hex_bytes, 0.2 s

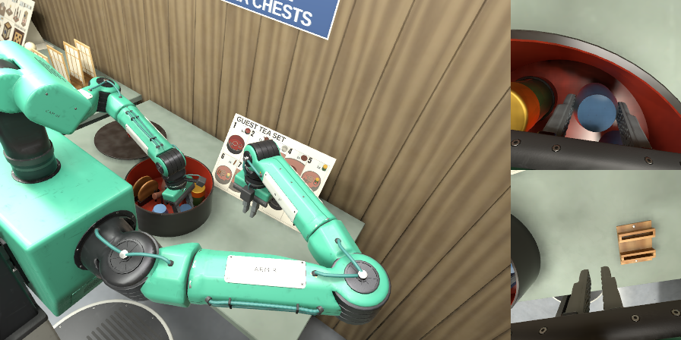R 88 701 622, -1 100 1, 82 1 -58, 15. L -116 879 743, 23 97 -11, -43 0 -91, 56. Base. Camera 929, 10 66 75, 99 -15 0

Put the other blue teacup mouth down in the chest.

800800800800800800DDB80080080080080080065D800800800
